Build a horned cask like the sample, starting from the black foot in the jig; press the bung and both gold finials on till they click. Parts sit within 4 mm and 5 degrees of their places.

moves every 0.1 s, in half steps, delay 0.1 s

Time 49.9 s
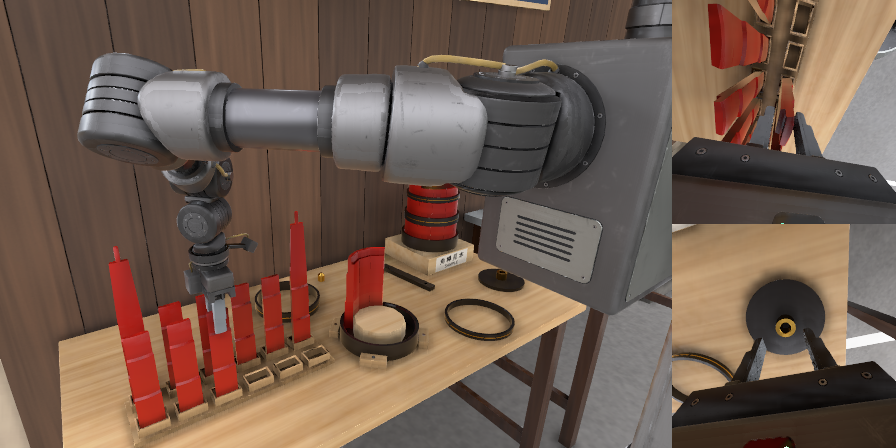C520 R632645541500600500584500555054e668533515 L445618417500600500554500416028e446515366

L500502500500500500493
hold
L500502500
L500500500500500500493
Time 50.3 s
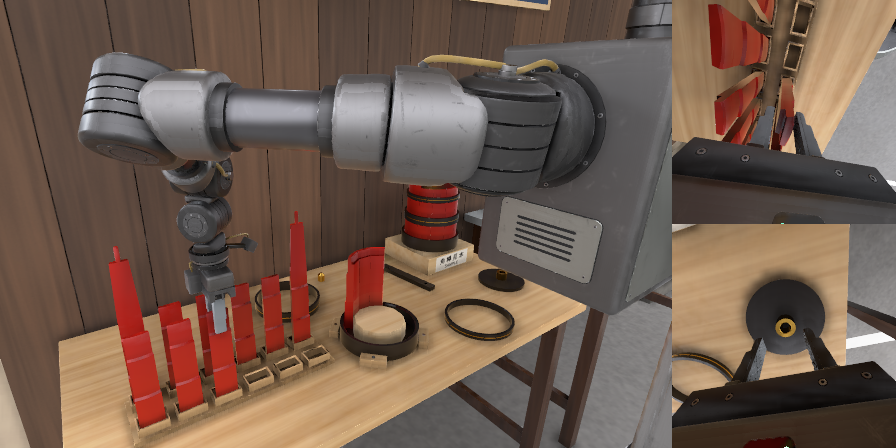C520 R632645541500600500584500555054e668533515 L445618417500600500554500416021e446515366

hold
L502502499500500500493
hold
L500502500500500500493
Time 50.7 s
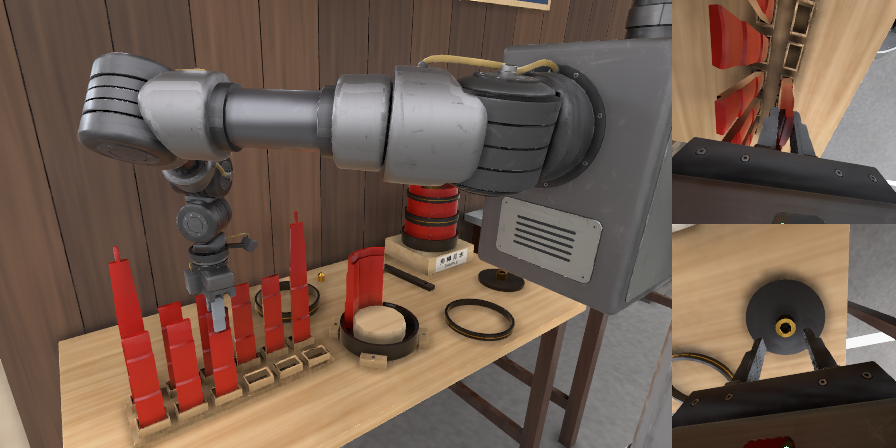C520 R632645541500600500584500555054e668533515 L445618417500600500554500416016e446515366

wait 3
L500486500
L500470500
L500454500
L502446499
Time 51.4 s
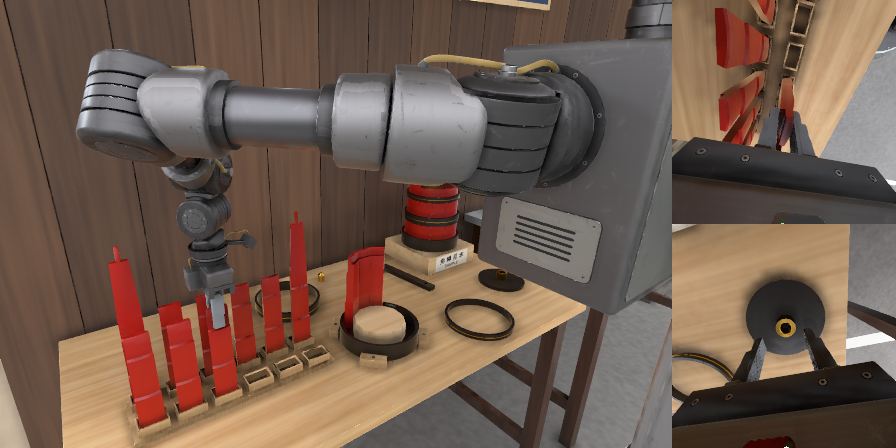C520 R632645541500600500584500555054e668533515 L445615417500600500554500416016e446514365

L507434502500496500500
L519430508499490498500
L550444524499472498500e507464517
L584466540500454500500
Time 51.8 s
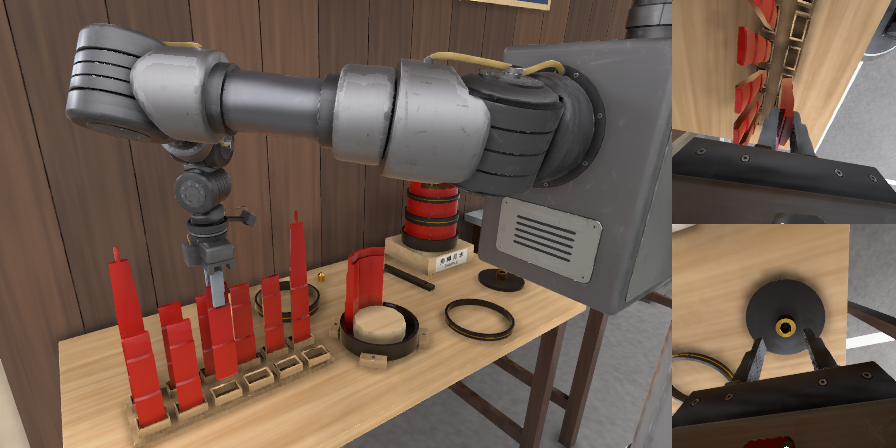C520 R632645541500600500584500555054e668533515 L446603417500600500557500418016e447507362

L608488550498442501500
L616496555500438500500
L614502556500436500500
L615502558502434499500
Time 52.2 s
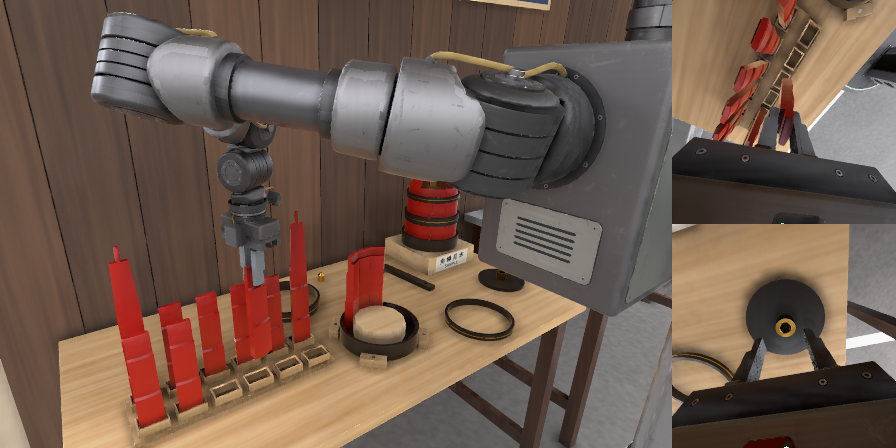C520 R632645541500600500584500555054e669533515 L465598426500600500582500442016e449505373

L614502560499434498500e538502601
L612502563499434498500e545502603
L610500568500434500500e554500604
L608502570500434500500e567490607
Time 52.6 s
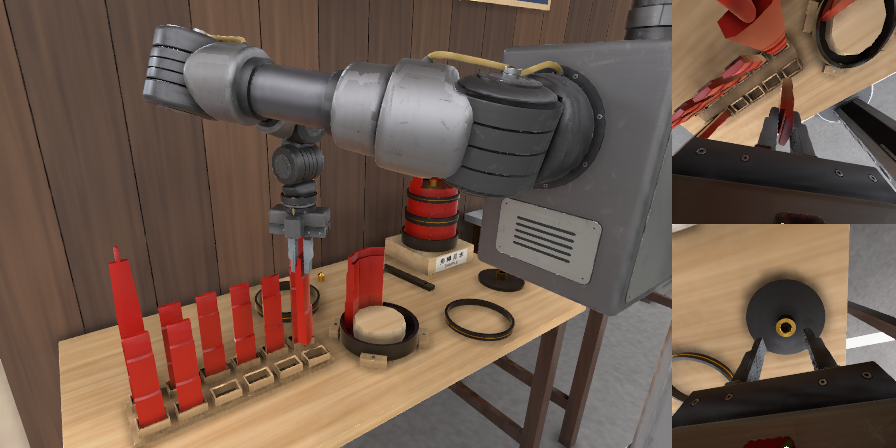C520 R632645541500600500584500555054e668533515 L487598438500600499598500482016e456505392

L605502574500434500500e575490604
L604500576502434499500e576496595
L600500577502434499500
L598500582500434500500e590502587
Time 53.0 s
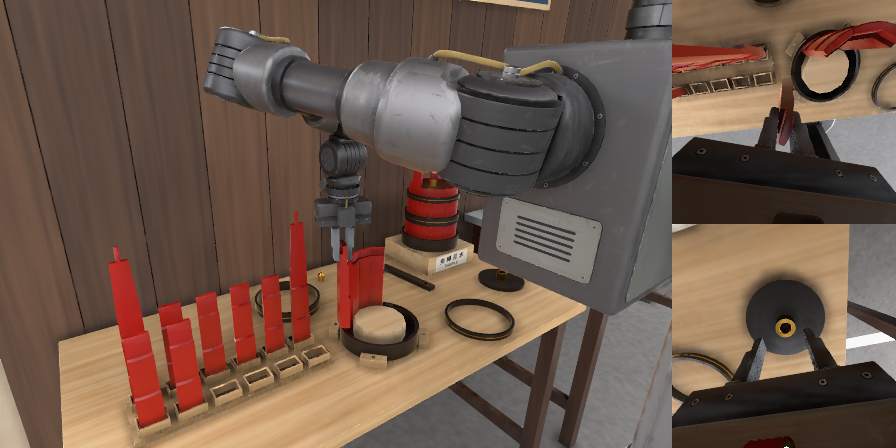C520 R632645541500600500584500555054e668533515 L508599453500600499597500526016e469504413

L594502585500434500500e599492582
L596502589500434500500
L593502588503436501500
L590506585502438499500
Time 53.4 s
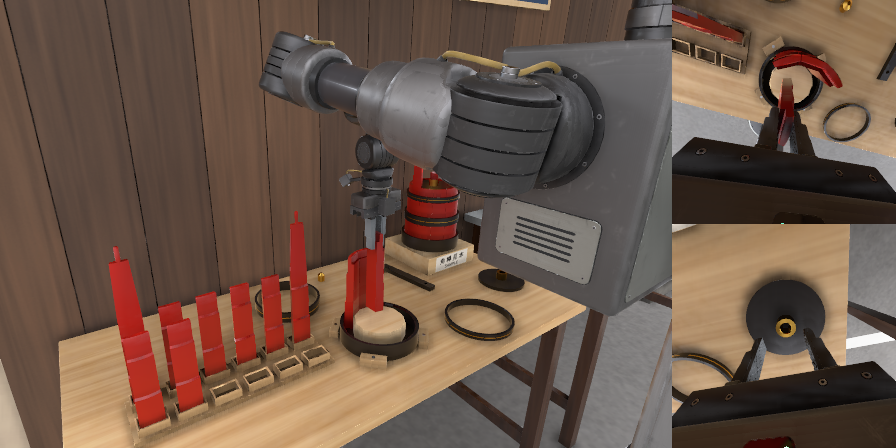C520 R632645541500600500584500555054e668533515 L526599469500600499576500565016e488504429

L570528570502448499500
L546548553500462500500
L505544530500480500500
L475524514
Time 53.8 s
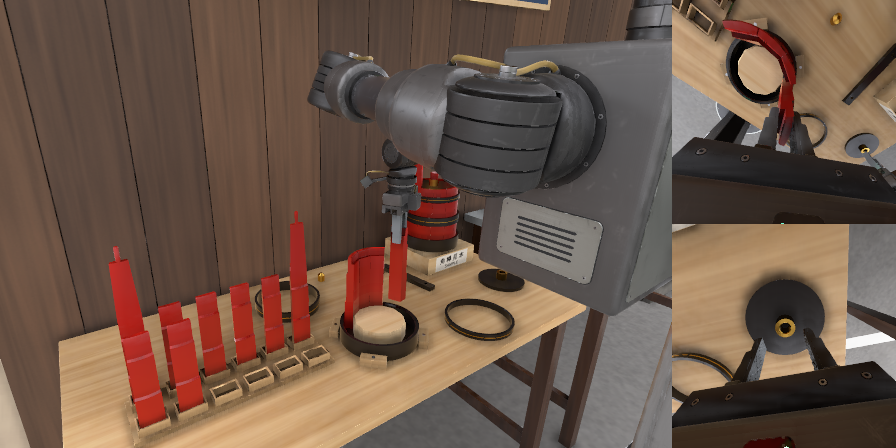C520 R632645541500600500584500555054e668533515 L541603484500600499548500588016e505512439

L470508503502498499500
hold
L496500499
hold
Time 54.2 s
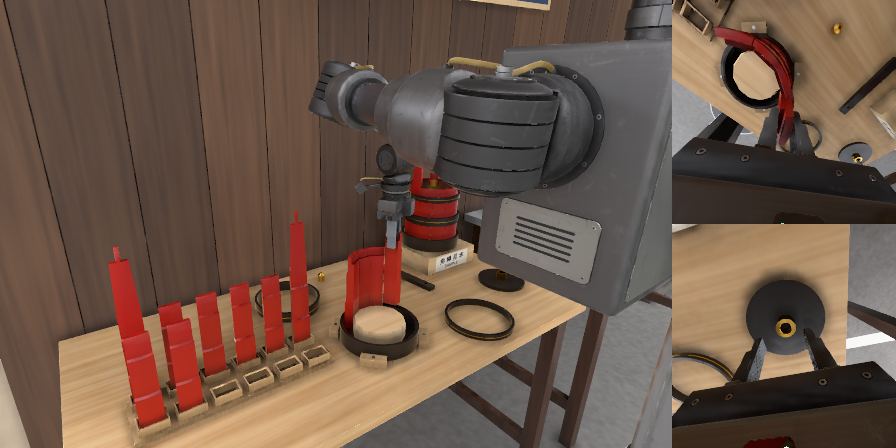C520 R632645541500600500584500555054e668533515 L537606485501600500545500589016e505514439

hold
hold
hold
hold
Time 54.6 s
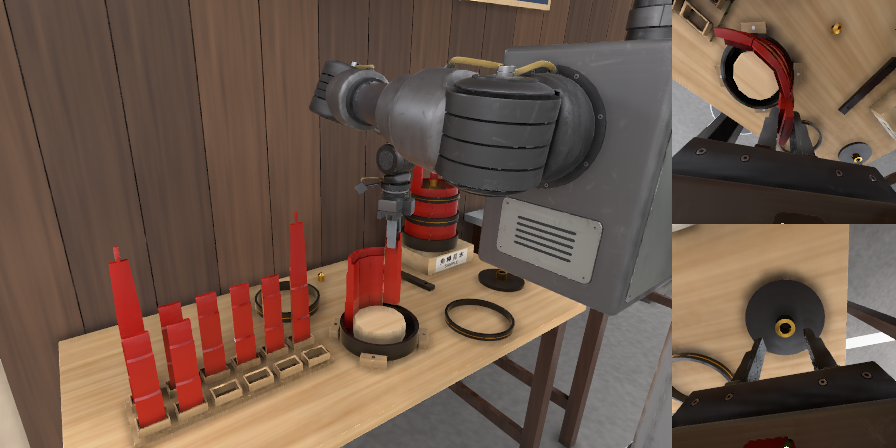C520 R632645541500600500584500555054e668533515 L537606486500600500545500589016e505514439

hold
L500516500
L498532501
L497546499
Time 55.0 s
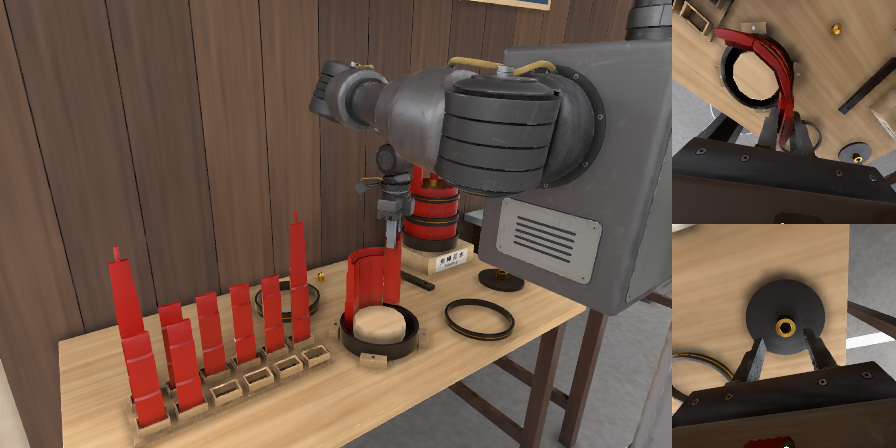C520 R632645541500600500584500555054e668533515 L537606486501600500545500589016e505514439

L497548499
L497544499
L498536501
L498522501
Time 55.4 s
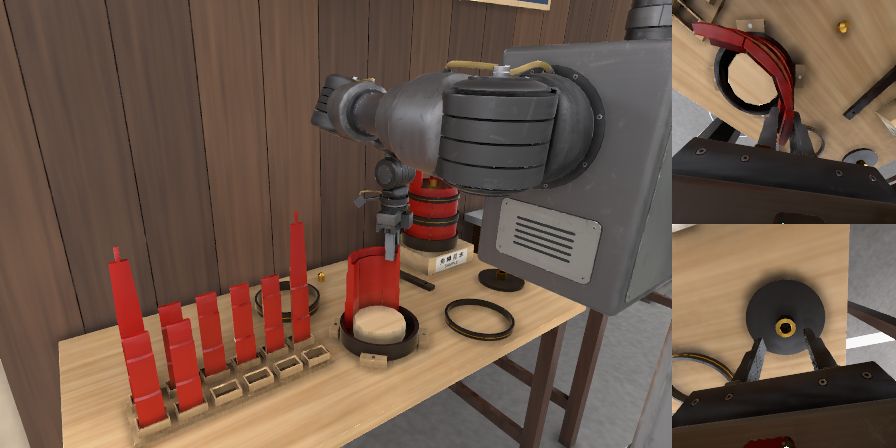C520 R632645541500600500584500555054e668533515 L537615486501600500545500589016e506521440

hold
hold
L499504498500500500519
hold
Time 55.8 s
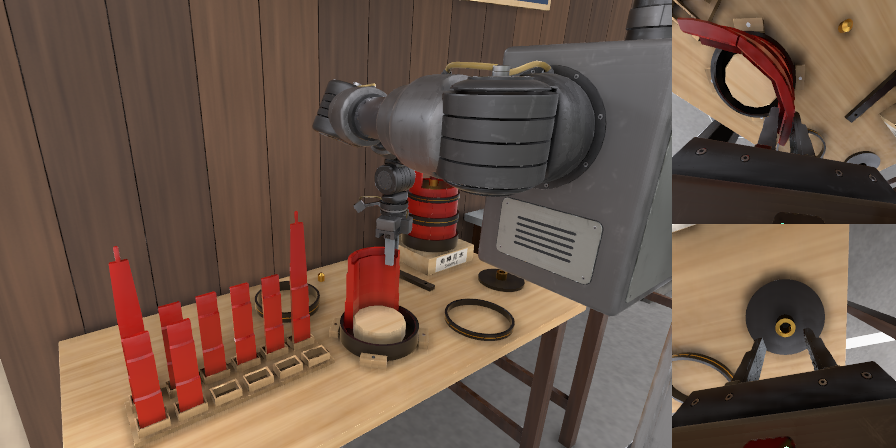C520 R632645541500600500584500555054e668533515 L536618486500600500545500589016e506522440

hold
hold
L500496500
L500476500
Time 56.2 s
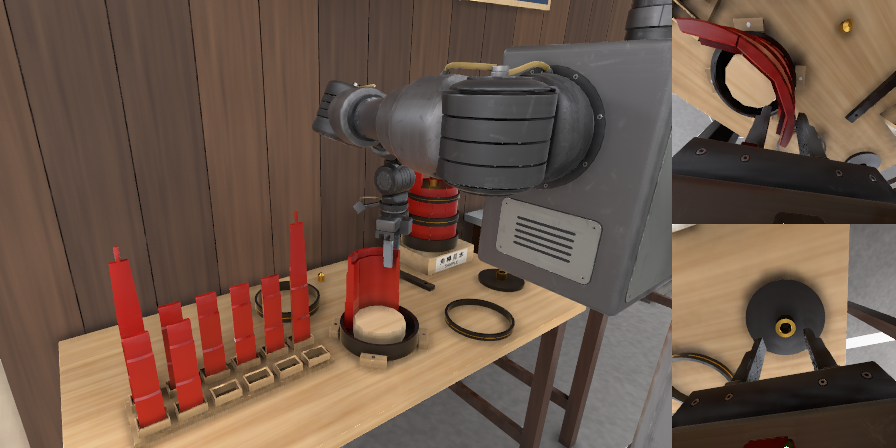C520 R632645541500600500584500555054e668533515 L536618486500600500545500589035e506523440

L499450498
L494422495e487436493
L488408487
L461424462e451422471
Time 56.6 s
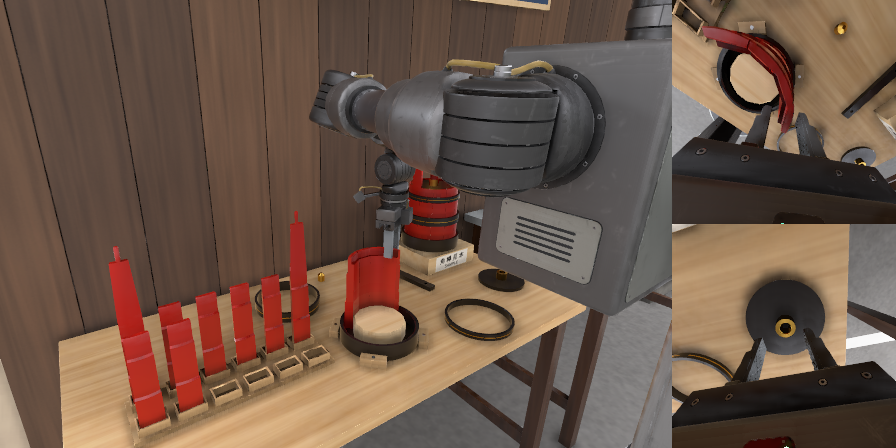C520 R632645541500600500584500555054e668533515 L536609485500600500545500589035e504516439

L435454433e418444453
L411482411e396464437
L403496405e390480426
L400502402
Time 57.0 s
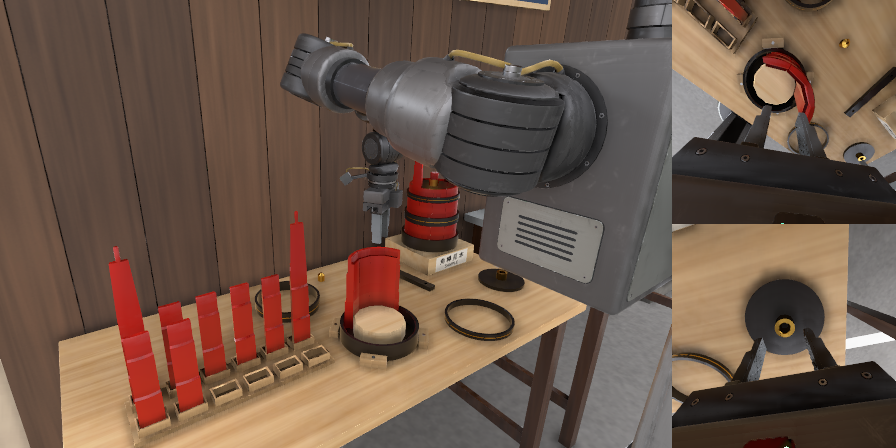C520 R633645541500600500584500555054e668533515 L526598475500600500545500589035e490504431

L402502403498498501500
L401502406498494501500
L398502409498488501500
L394502412500482500500
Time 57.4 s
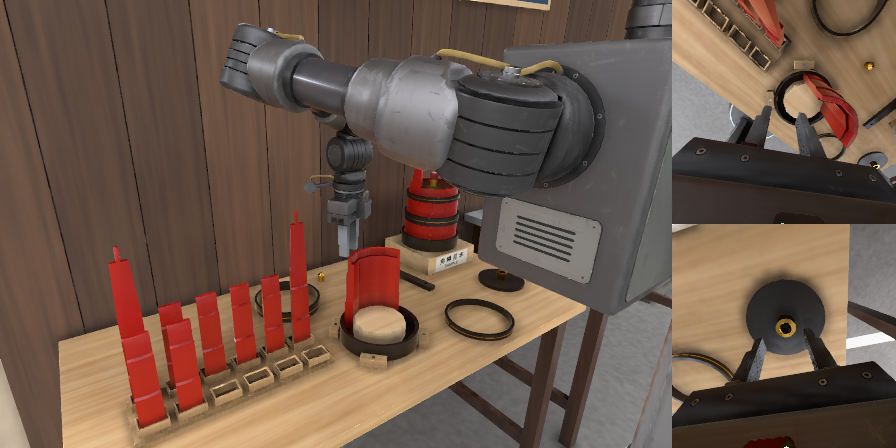C520 R632645541500600500584500555054e668533515 L506598456500600500544500590035e470503414

L391502415500476500500e430496392
L390502417500470500500e440498391
L389500422498466501500e448498390
L386500425498458501500e454504389
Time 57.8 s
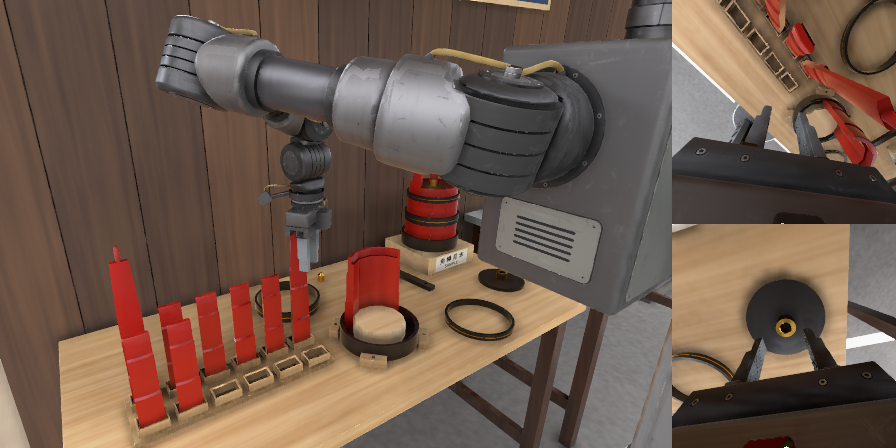C520 R632645541500600500584500555054e668533515 L485598439500600500529500596035e456502392

L383500430500452500500e464506394
L381504431500446500500e473506402
L380502433501444502500e479510408
L379502436499440503500e484512417
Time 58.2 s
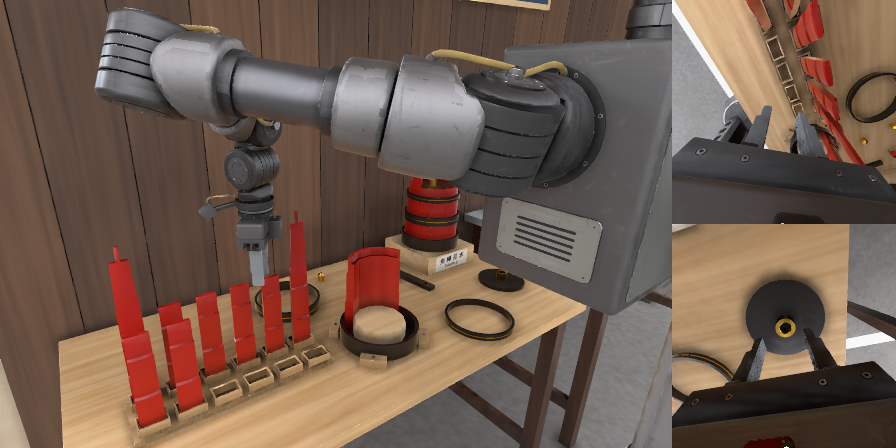C520 R632645541500600500584500555054e668533515 L463598424501600500499500600035e449503371

L381502437498440501500e490512428
L386506440500442500500
L397512447501448502500
L432528465499466503500
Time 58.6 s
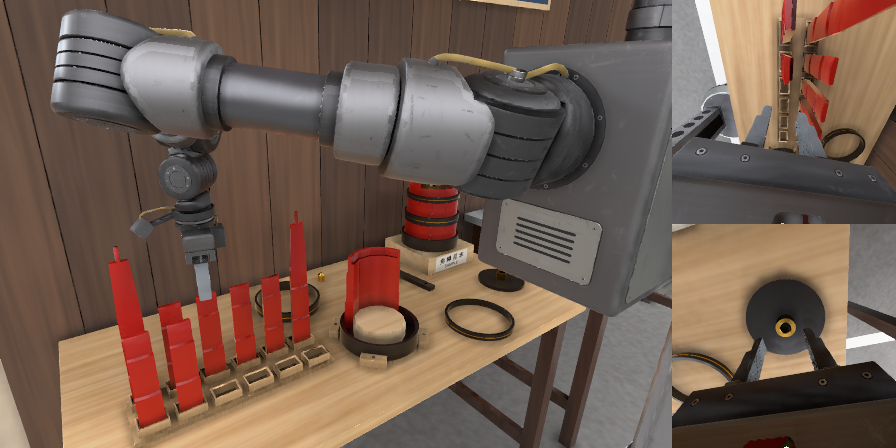C520 R632645541500600500584500555054e669534515 L439598412501600500459500591035e446506356

L470542484499484503500
L493534498
L501516504
hold
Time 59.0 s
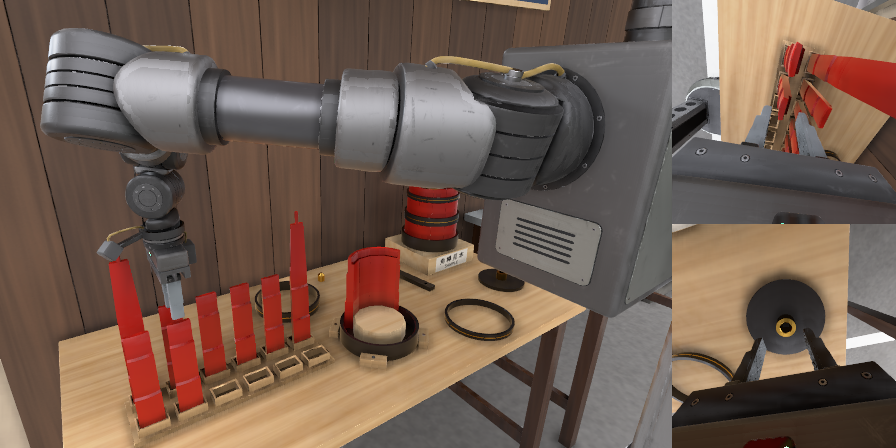C520 R632645541500600500584500555054e669533515 L430604407500600500445500584035e446510353

hold
hold
L500518500
L500536500
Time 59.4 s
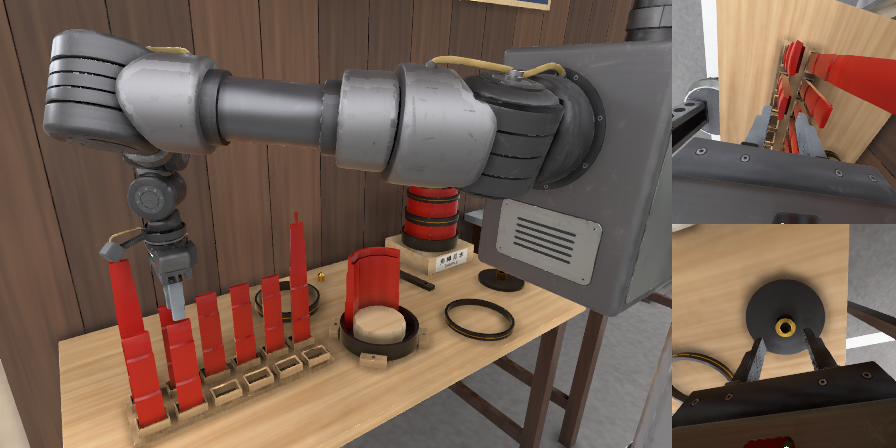C520 R632645541500600500584500555054e669533515 L431604407500600500445500584035e446510354

L500552500
L500556500
L500552500
L500542500
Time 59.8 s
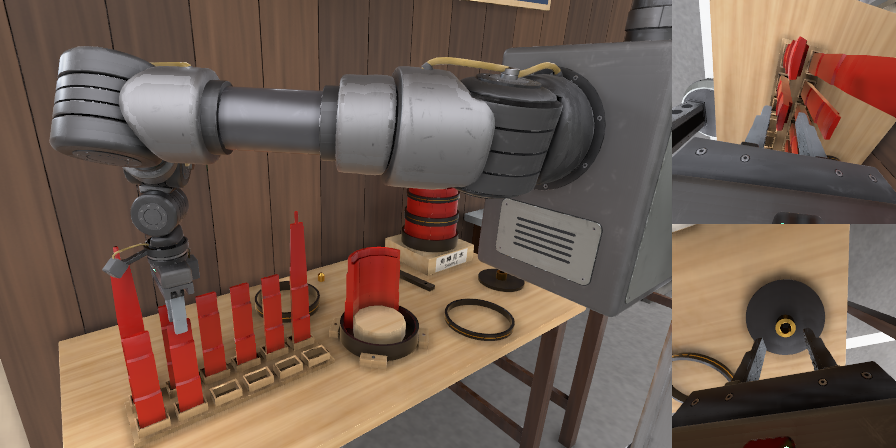C520 R632645541500600500584500555054e669533515 L431612407500600500445500584035e445514355

L500524500
L500510500
hold
L499502498500500500493
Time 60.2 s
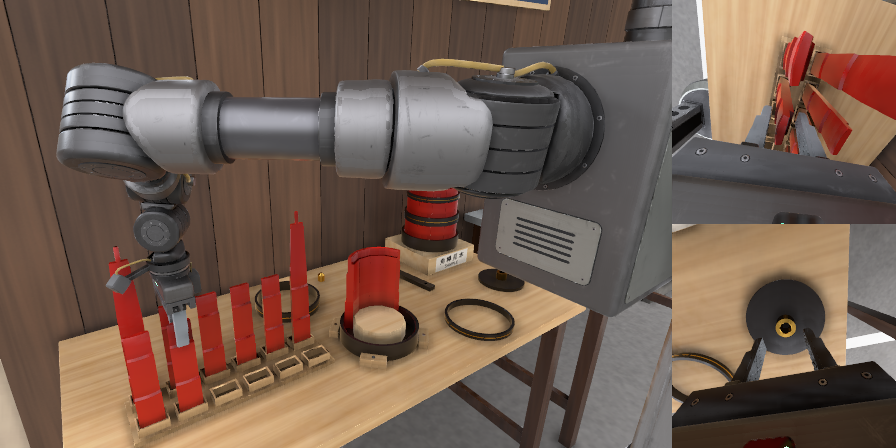C520 R632645541500600500584500555054e669533515 L431618407500600500445500584035e445517357

hold
L499502498499500498493
hold
L502502499500500500493
hold
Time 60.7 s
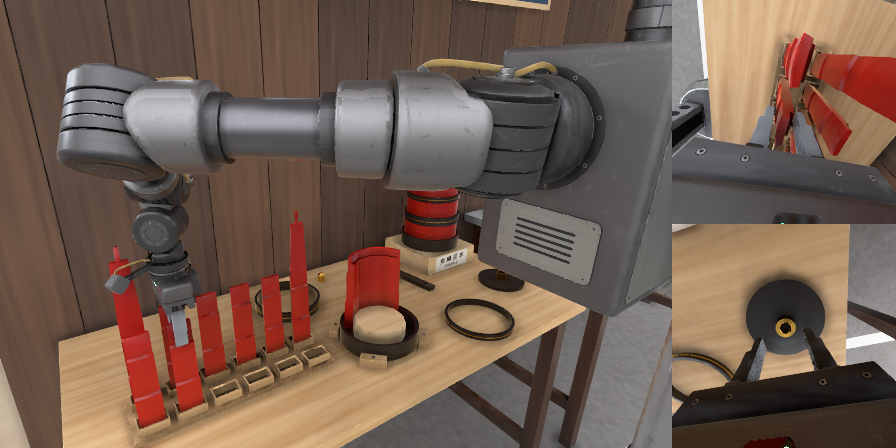C520 R632645541500600500584500555054e669533515 L430618407500600500445500584028e445517357

L500502500500500500493
hold
L500502500500500500493
hold
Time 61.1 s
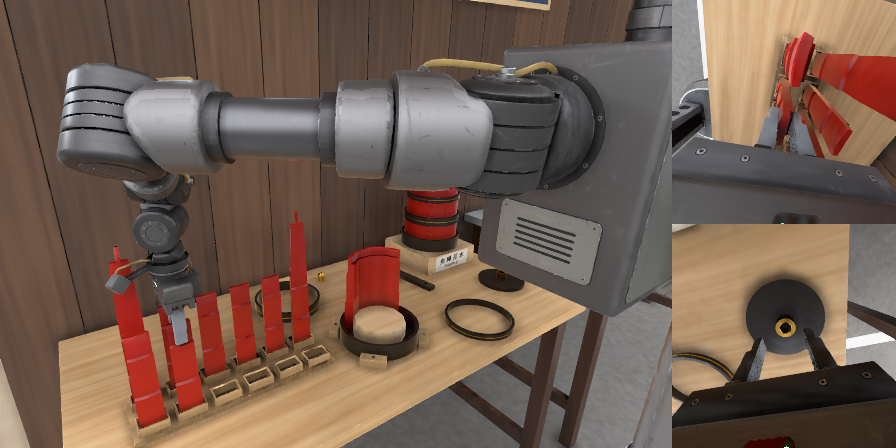C520 R632645541500600500584500555054e669533515 L430618407500600500445500584016e445517357

L500502500500500500493
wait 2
L502486499
L502470499
L500454500
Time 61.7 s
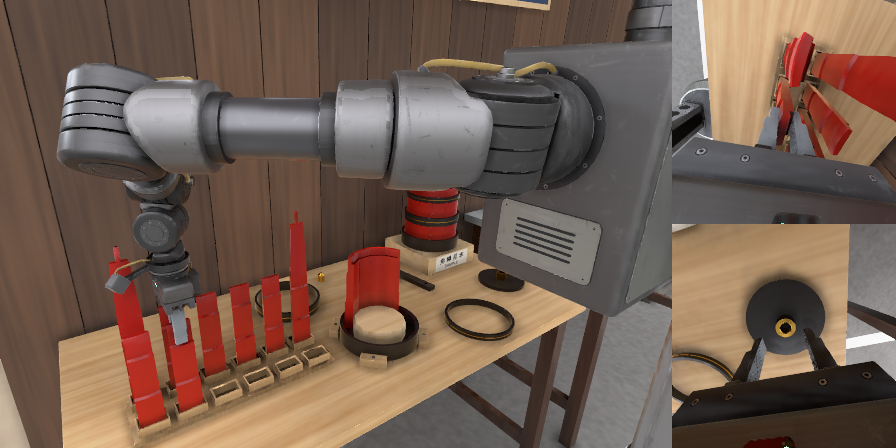C520 R632645541500600500584500555054e669533515 L430617407500600500445500584016e445517357

L500446500
L506434505500506500500
L519428513500514500500
L549444535500536500500
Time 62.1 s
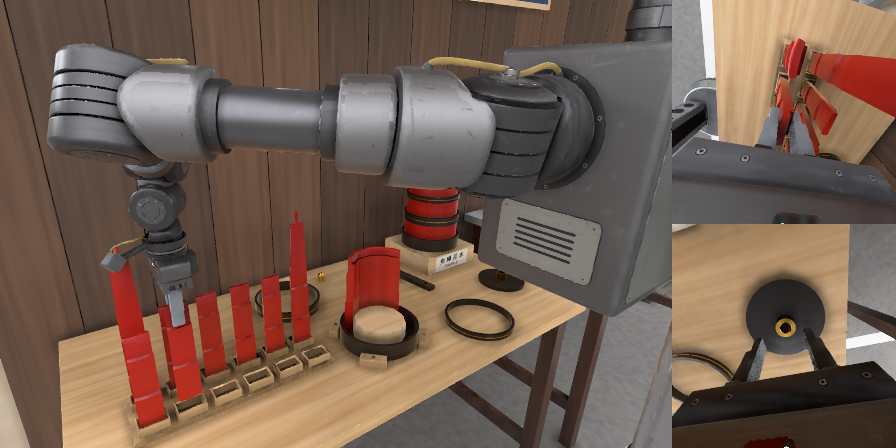C520 R632645541500600500584500555054e669533515 L431607407500600500446500584016e446512354

L582468554500560500500e506472544
L604488570500576500500e508476565
L610496574500582500500e512480576
L612502574499582498500e517486585
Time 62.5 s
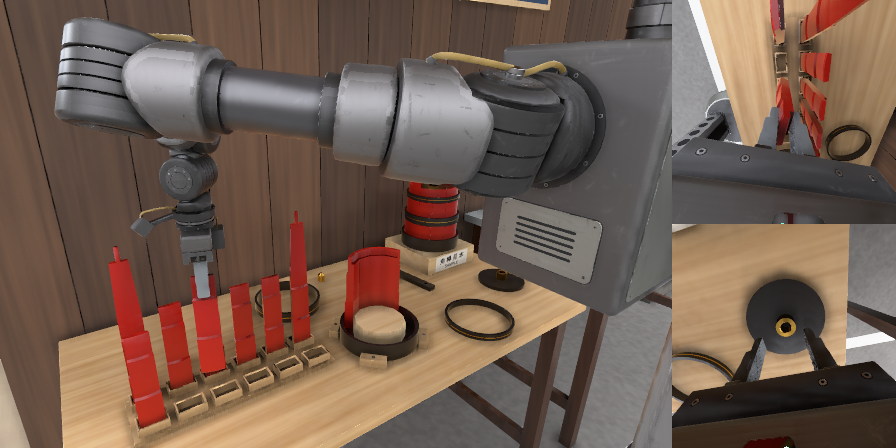C520 R632645541500600500584500555054e668533515 L444598416499600500478500598016e446506360

L611502572499580498500e520488588
L611502572499580498500e529486598
L611502572500582500500
L610502574502582499500
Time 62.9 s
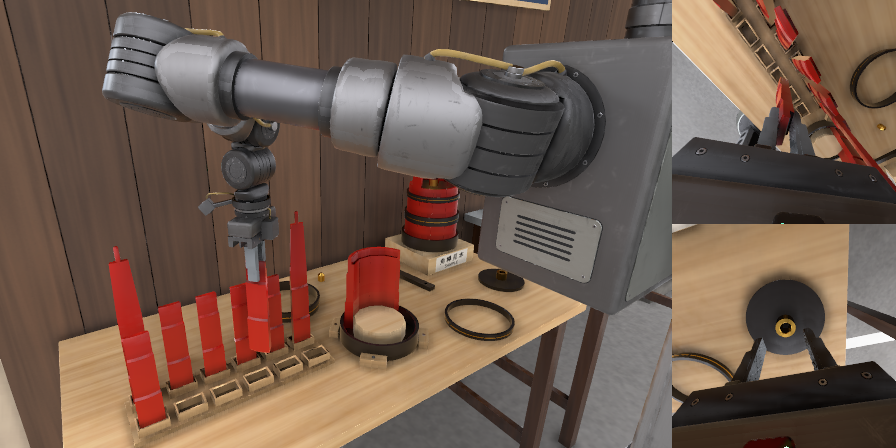C520 R632645541500600500584500555054e668533515 L466598431500600500533500594016e450504378

L610500576502582499500
L609500572500580500500
L609500572500580500500
L609502572499580498500e571490597
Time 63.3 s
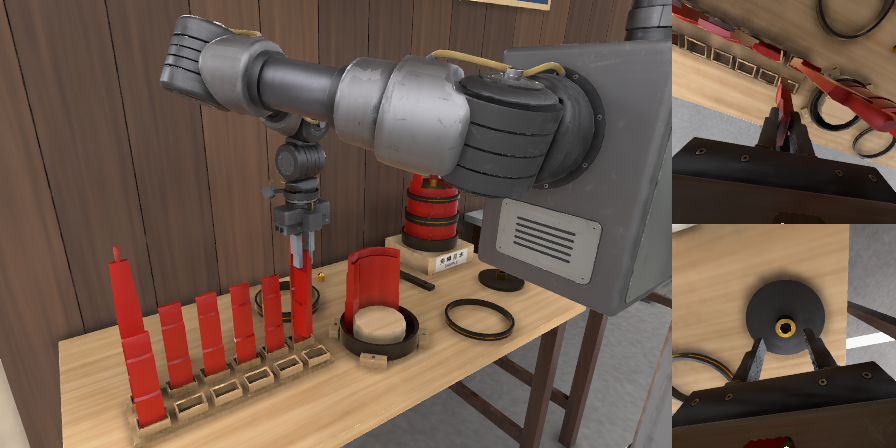C520 R632645541500600500584500555054e668533515 L487599446499600500578501562016e460502399

L607508571499580498500e578494595
L585530561502564499500e569512579
L560550550502544499500
L529544545502522499500
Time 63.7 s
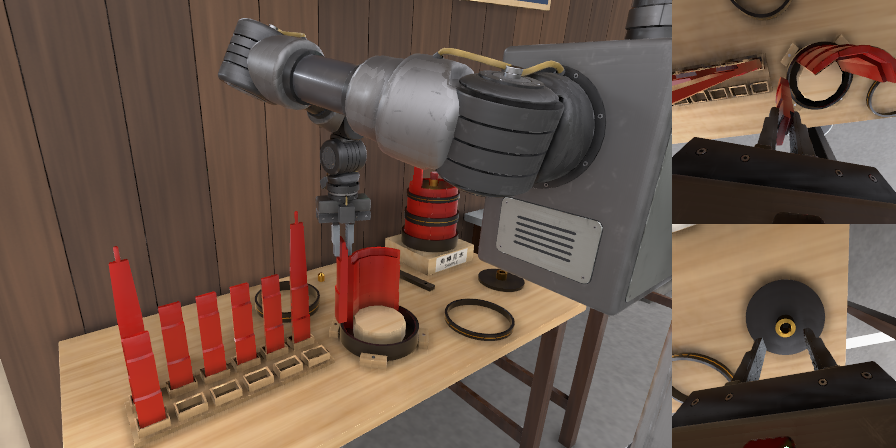C520 R632645541500600500584500555054e668533515 L507600460500600500599500515016e474502417

L508522544
L497504530
L500500513500500500500
hold
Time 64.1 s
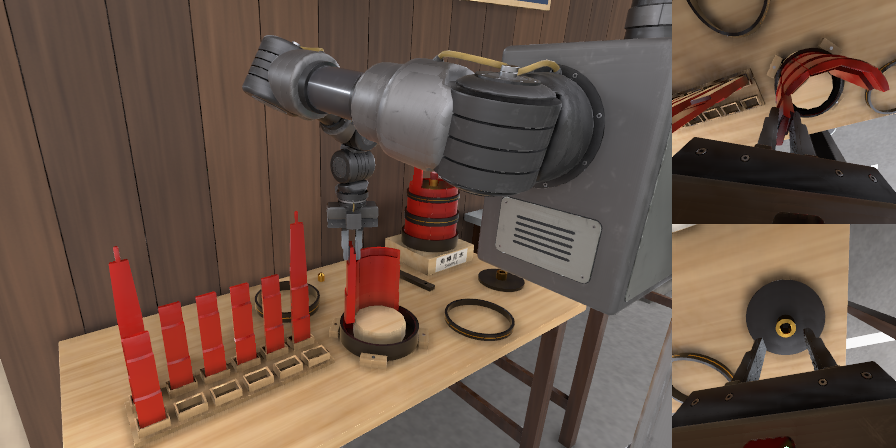C520 R632645541500600500584500555054e668533515 L511606468500600500600500505016e480506424

hold
L497502499
hold
hold
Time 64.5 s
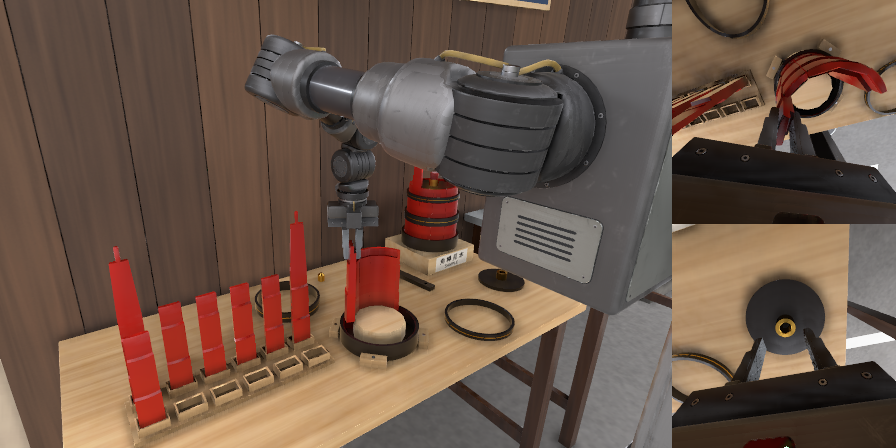C520 R632645541500600500584500555054e668533515 L511606468500600500600500505016e480506424

hold
L499514503
L499530504
L499544504
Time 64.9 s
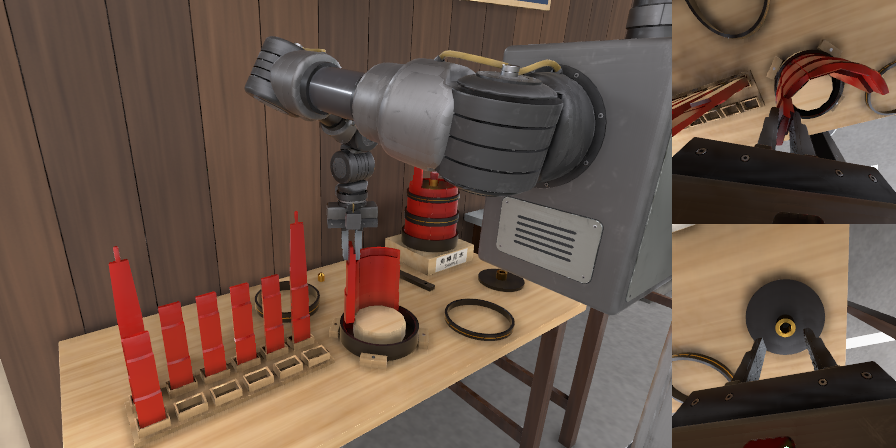C520 R632645541500600500584500555054e668533515 L510607468500600500600500505016e480507424

L499548503
L501546502
L500536500
L502522499
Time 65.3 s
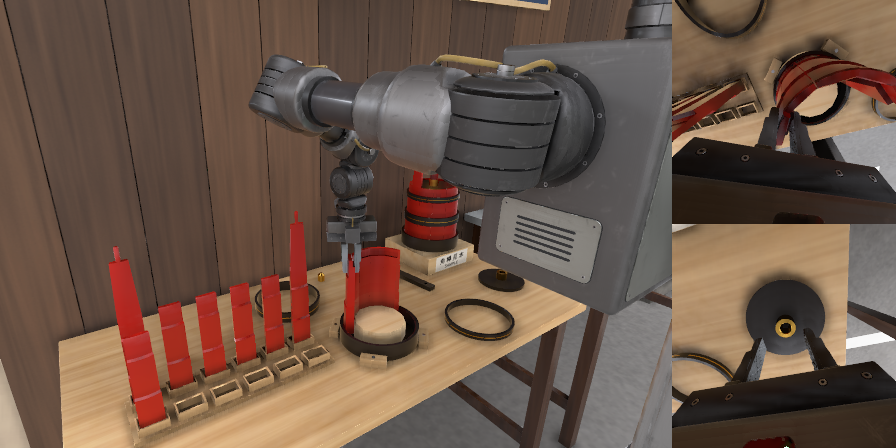C520 R632645541500600500584500555054e668533515 L510616469500600500600500505016e481513426

hold
hold
hold
L500502500500500500519
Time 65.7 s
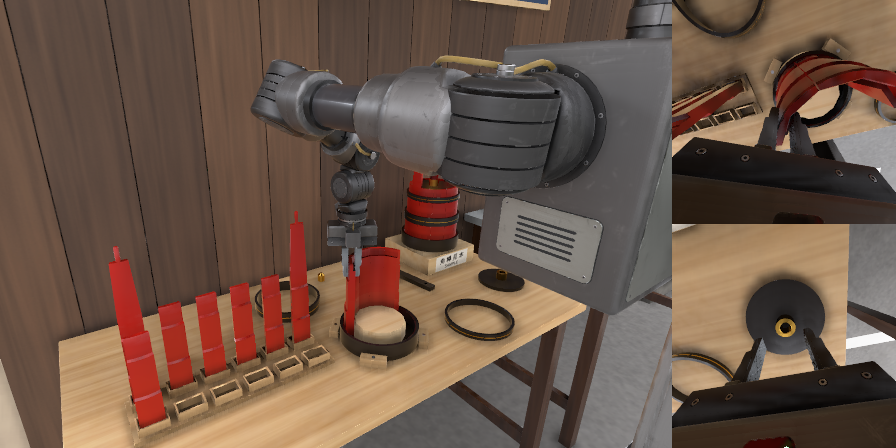C520 R632645541500600500584500555054e668533515 L511617469500600500600500505016e482515426

hold
hold
hold
L499488498
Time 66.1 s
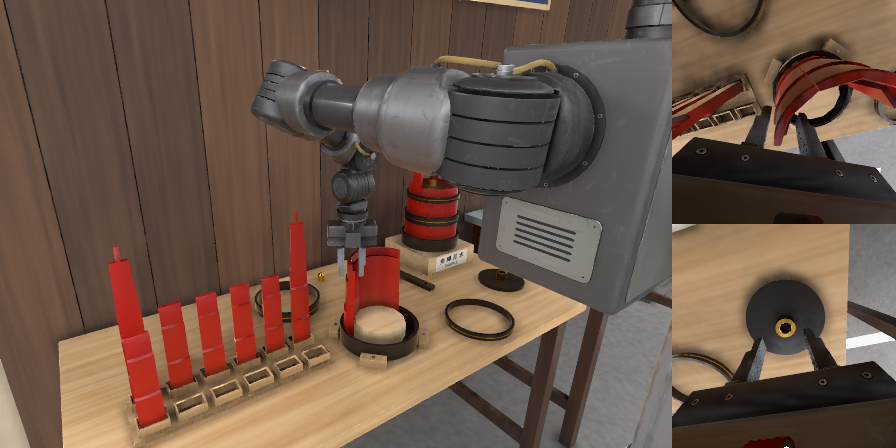C520 R632645541500600500584500555054e668533515 L511618469500600500600500505035e482515426

L499464498
L494436495500496500500
L489414487500492500500
L474416464500478500500e463434457
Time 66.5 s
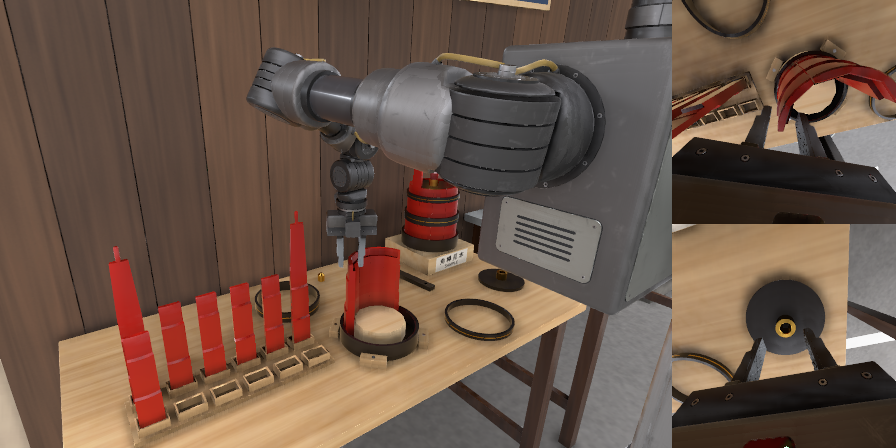C520 R632645541500600500584500555054e668533515 L510609468500600500600500507035e481511425

L453438431500460500500
L434466404500444500500
L423488390499438498500
L418500388499434498500
